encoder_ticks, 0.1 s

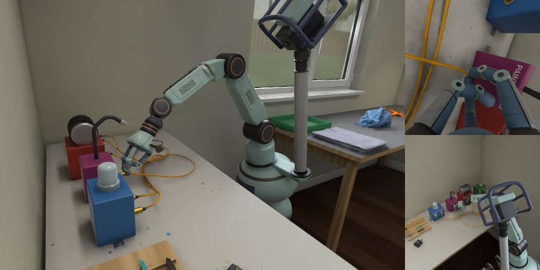R joints -4 16 92 28 23 -9, 658 95 852, 59 24 -77, 81 -25 54, 16, tips 0 29 102, 9 -4 139, -9 -4 140. Torso joints 49. Base. Camera 833 855 1243, -50 -81 -32, -86 51 4
2000,2228,3098,2372,2306,1944,16,0,29,102,9,-4,139,-9,-4,140,49,0,0,2048

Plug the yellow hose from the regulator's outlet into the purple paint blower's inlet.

2002,2258,3049,2355,2321,1962,19,0,29,102,-11,-2,128,12,-3,128,49,0,0,2048
